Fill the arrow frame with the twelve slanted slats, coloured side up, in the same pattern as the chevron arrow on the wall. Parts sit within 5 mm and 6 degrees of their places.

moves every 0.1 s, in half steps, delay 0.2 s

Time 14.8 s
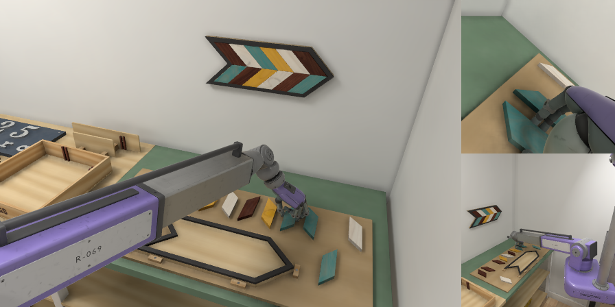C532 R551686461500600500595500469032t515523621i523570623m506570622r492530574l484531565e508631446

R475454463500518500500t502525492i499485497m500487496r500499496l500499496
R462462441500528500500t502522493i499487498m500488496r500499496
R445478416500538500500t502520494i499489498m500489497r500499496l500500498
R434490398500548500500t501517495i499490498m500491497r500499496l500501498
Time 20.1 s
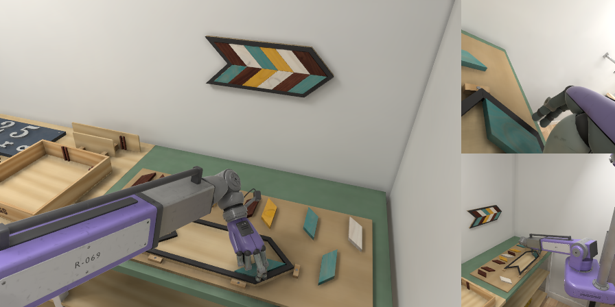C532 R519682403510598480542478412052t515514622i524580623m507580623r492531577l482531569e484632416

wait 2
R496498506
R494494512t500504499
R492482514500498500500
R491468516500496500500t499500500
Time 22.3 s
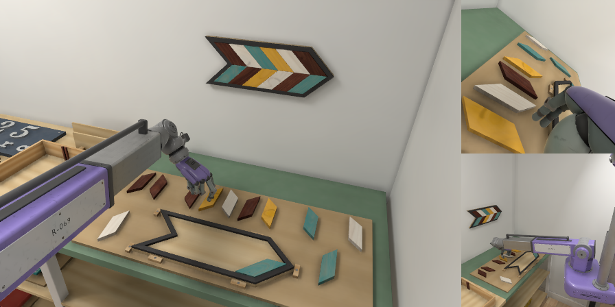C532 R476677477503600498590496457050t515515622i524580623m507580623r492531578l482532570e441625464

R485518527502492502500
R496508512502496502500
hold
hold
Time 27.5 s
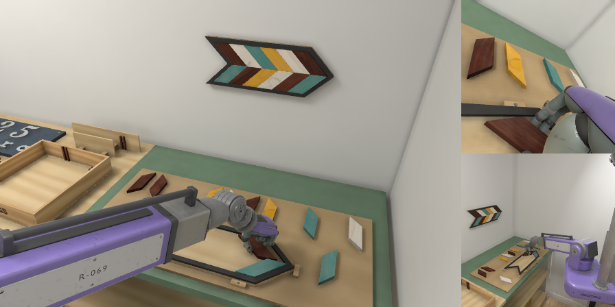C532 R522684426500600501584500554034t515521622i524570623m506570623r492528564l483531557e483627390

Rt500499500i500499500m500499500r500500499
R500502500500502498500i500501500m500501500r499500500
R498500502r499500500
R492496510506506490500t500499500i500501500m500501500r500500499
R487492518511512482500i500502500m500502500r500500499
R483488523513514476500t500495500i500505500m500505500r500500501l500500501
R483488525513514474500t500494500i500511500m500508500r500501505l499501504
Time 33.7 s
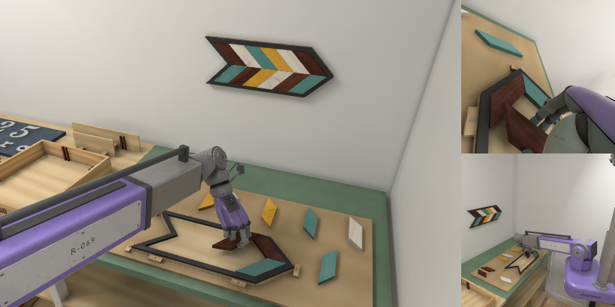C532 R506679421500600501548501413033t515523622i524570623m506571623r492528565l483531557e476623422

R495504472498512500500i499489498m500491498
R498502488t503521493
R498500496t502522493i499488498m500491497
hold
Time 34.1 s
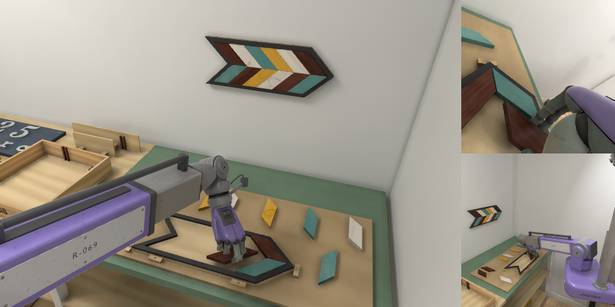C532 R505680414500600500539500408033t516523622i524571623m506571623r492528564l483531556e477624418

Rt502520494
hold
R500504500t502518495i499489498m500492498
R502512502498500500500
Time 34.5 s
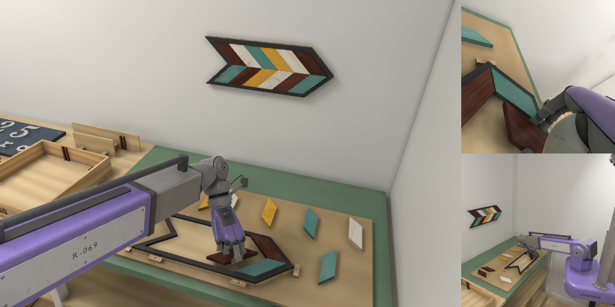C532 R504680414500600500539500408033t516524622i524571623m506571622r492528564l483531556e477624418

R502520502i499490498
R502520502t502517495
R500514500
hold
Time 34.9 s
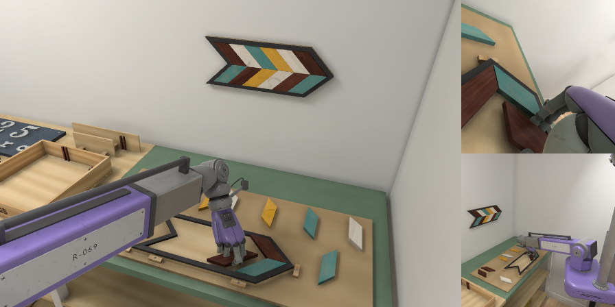C532 R505683414500600499539499408033t516523622i524571623m507571623r492528564l483531556e477628419

R500500498
Rt502518495
hold
Rt501514496i499492499m499494498r500500499
Rt500505499i500497500m500498500
R500500500t500499500i500501500m500501500r499500500l500500499
R498500500500498498500r499500500l500500499
R496500498498498498500t500499500i500501500m500501500r500500499l500500501
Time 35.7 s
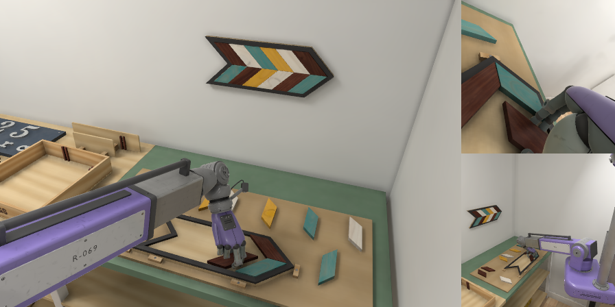C532 R505684414500600499539499408035t516522622i524572623m507572623r492528565l483531556e477628419

R488496494490496496500t500499500m500501500r501500500l500500501
R478492489482496493500t500497500i500503500m500503500
R470488487476494489500t500494500i500506500m500506500r500500503l500500502
R471488485474494489500i500506500m500506500r500499505l500500508
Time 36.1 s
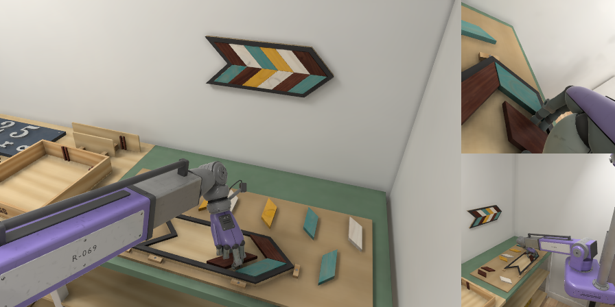C532 R503684414503600495541494409038t516521622i524573623m507573623r492528565l483531556e473629420

R485490485482494491500r499502509l500500510
R502496486490498496500t499498500l500501510
R525498485r499501504
R535500485498500500500r500501503
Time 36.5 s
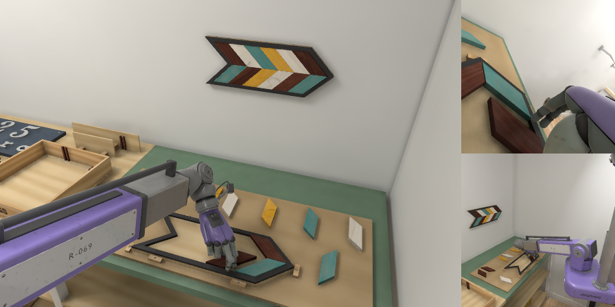C532 R500682410510598481543478413050t516515622i524579623m507580623r492530574l482531566e468632421

R533500485r500501502l500501502
R524500489t500501500r500501502l500501502
Rl500501502
R504498496t499502500
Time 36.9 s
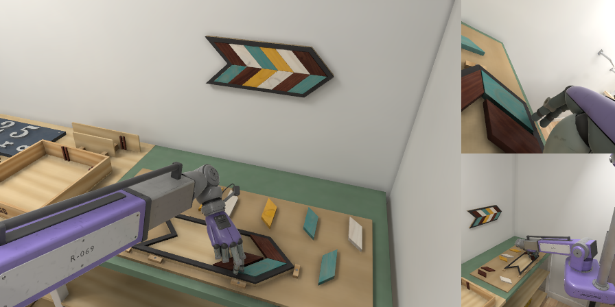C532 R506682408510597480543478413051t515514622i524579623m507580623r491531577l482532569e473632420

hold
Rt499503500l500500501
hold
R498498502
R496498510t499504500
R494490514
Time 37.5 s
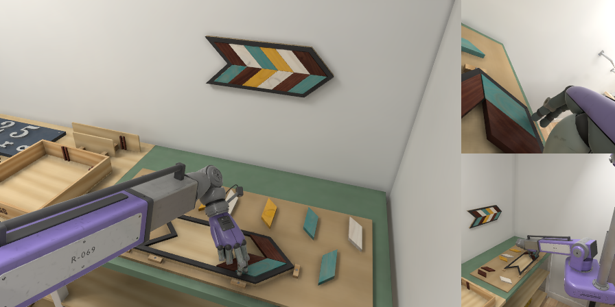C532 R506682408510597480543477413050t515514622i524579623m507580623r491531578l482532570e473632420

R496476514500498500500t500501500
R497464522502492502500t501499500
R499458540504486502500
R498468568506476504500
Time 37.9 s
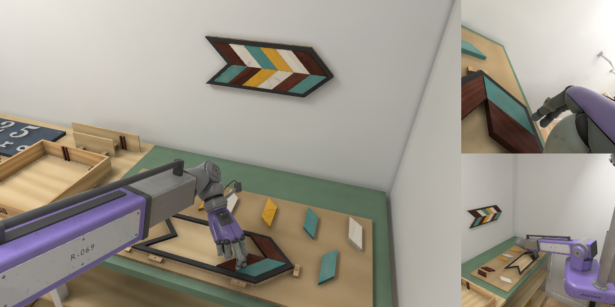C532 R505677412510598481546478414049t515516622i524579623m507580623r491531578l482532570e472629422

R495482596510466506500t500499500
R494492618510458506500
R493498632512454508500
R495502638512452510500
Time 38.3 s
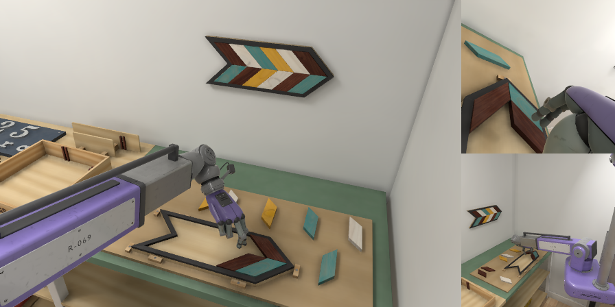C532 R504673432509599488566485427050t515515622i524579623m507580623r491531578l482532570e468623432

R495508640512450510500
R493520636510452510500
R493530628508454510500
R496536608508462510500
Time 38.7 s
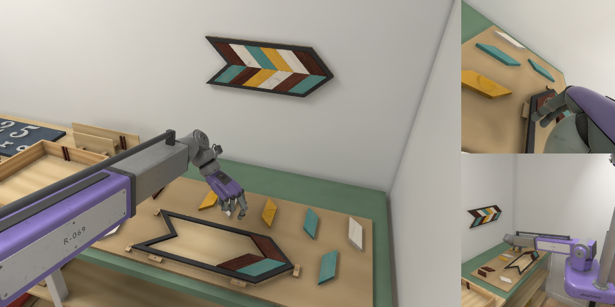C532 R503676460504600496587494452050t515515622i524579623m507580623r491531578l482532570e465623447

R497534582506470508500
R498526550504482504500
R499516526504490502500
R500506508
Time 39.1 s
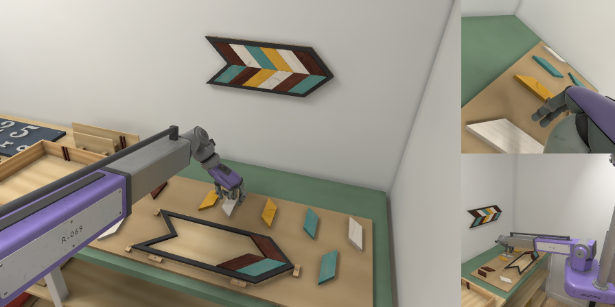C532 R502682475500600499595499468050t515515622i524579623m507580623r491531578l482532570e466627458

hold
R500498498
hold
hold
R500510498t500503500i499499500m500496500
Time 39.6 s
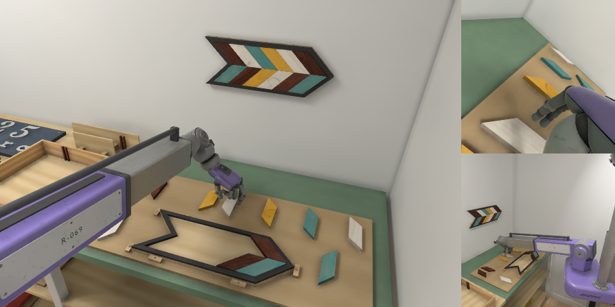C532 R502683476500600500595500469050t515515622i524579623m507580623r491531578l482532570e466628458

R500520498t500507500i499496500m500493500
R500520498500498500500t500510500i500492500m500495500
R500514498i500495500m500494500
Rt500503500i500494500m500495500
R500502498t500504498i500494499m500497499
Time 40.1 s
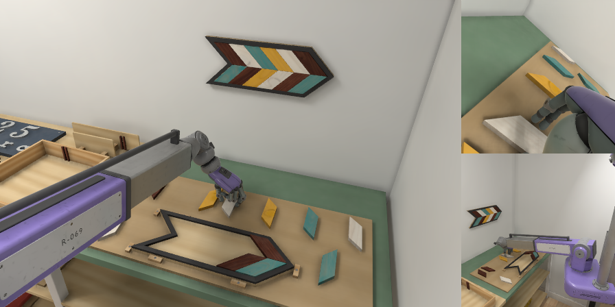C532 R502686476500600500595500470037t515523622i524574623m507574623r491531578l482532570e466631458

R500500498t501516495i499489498m499492497r500499497l501499498
Rt503527490i498485497m499488496r500499496l502499496
R500496498t503525491i498487497m499490496r500499496
R500490496i499486497m500489496r500499496l502499496
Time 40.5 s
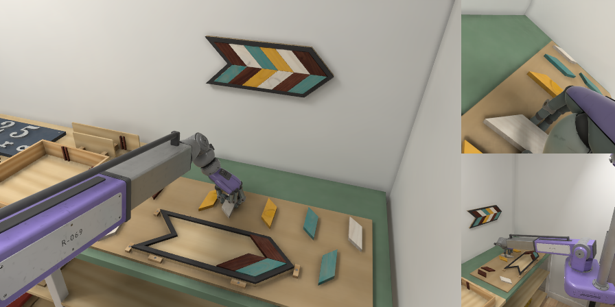C532 R502687476500600500595500470033t515523622i524571623m506571622r492531577l482532569e466631458

R500472490500496500500t502523492r500499496l501499496
R503458480500490500500t502522493m500489497r500499496l501499496
R505456458500478500500t502521493i498487497r500499496l501499496
R510462434500466500500t502520494i498488498m499490497r500499496l501500497
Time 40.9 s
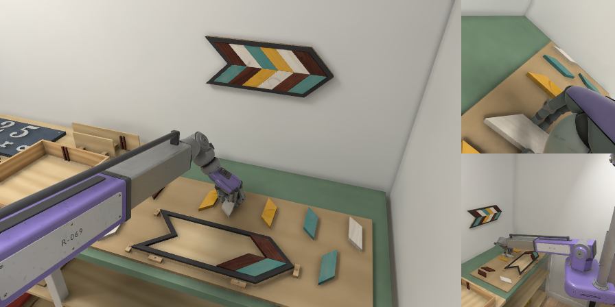C532 R502683474500600500596500473032t515524622i524571623m507571622r492529572l483530563e466628456

R515476406500450500500t502519494m499491497r500499496l500500497
R518490387500438500500i499489498r500499496
R521498373502430500500t502518495m500492498r500500496l500501498
R519500371502430500500t502517495
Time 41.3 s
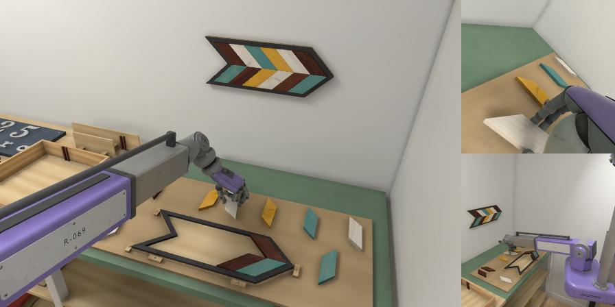C532 R505678461500600499600500498033t515524622i524571623m506571623r492528568l484530559e467623431

R518504385500438500500i498490498r500500497
R515508406500448498500r500500497
R510508438500464498500
R505506460500478500500
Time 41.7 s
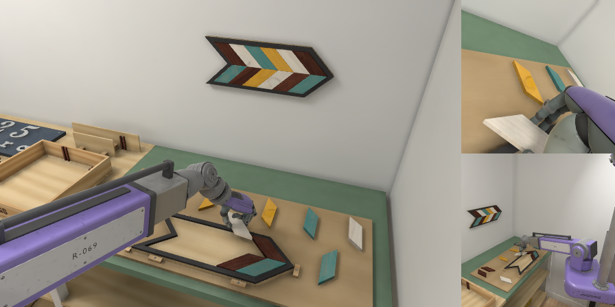C532 R508679437500600500591500543033t515524622i524571623m507571623r492528566l483531557e471623399

R503502482
hold
Rt503518495i499489498r500501498
R500500500
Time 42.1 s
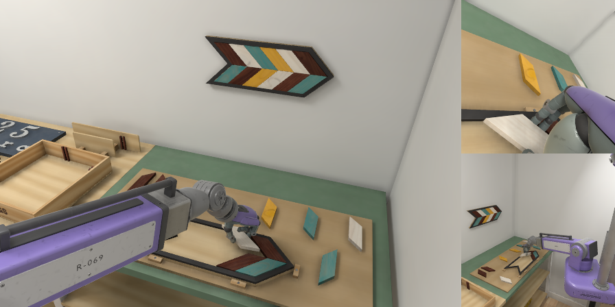C532 R510680430500600500584500555033t515524622i523571623m507571623r492528565l483531557e473623393

R500500500500498500500
hold
hold
hold
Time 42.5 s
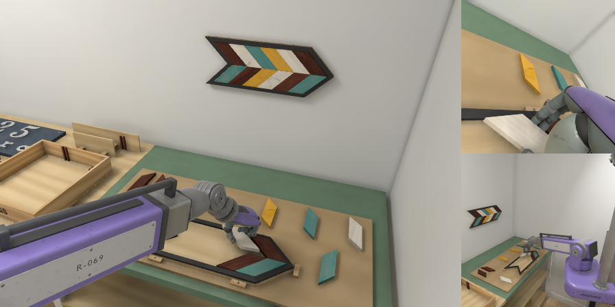C532 R510680430500600500583500555033t516524622i524571623m507571623r492529564l483531557e473623393

R498508496498500500500
R498516494
R498520496
R500516498
R500510500
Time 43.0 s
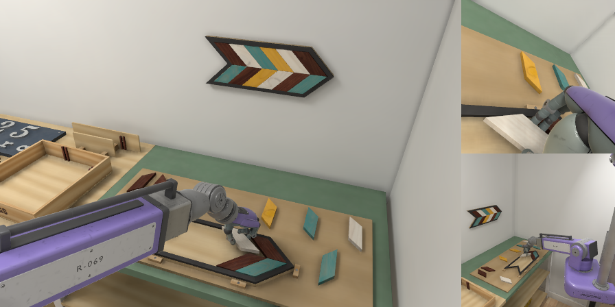C532 R510682429500600499583501555033t516524622i524571623m507571623r492529564l483531557e473626393

hold
hold
hold
R500500498t501509498i500495499m500496499r500500499
